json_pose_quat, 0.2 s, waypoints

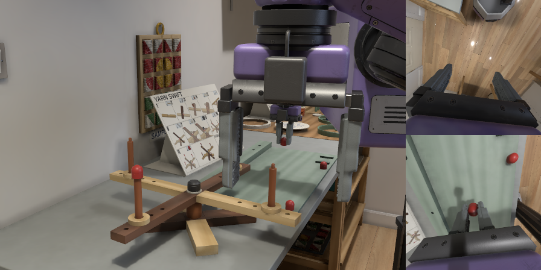R 177 -559 118, 0 0 -100, -95 33 0, 23. L 260 500 354, 0 0 -100, -98 21 0, 94. Base. Camera 295 887 490, 11 -96 -24, -99 -11 0
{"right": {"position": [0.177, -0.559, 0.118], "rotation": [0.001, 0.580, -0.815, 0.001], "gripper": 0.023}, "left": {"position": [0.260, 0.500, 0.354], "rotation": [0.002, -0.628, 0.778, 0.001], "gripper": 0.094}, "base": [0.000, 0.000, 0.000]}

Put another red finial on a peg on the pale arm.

{"right": {"position": [0.237, -0.509, 0.142], "rotation": [0.001, 0.574, -0.819, 0.001], "gripper": 0.000}, "left": {"position": [0.261, 0.500, 0.354]}}
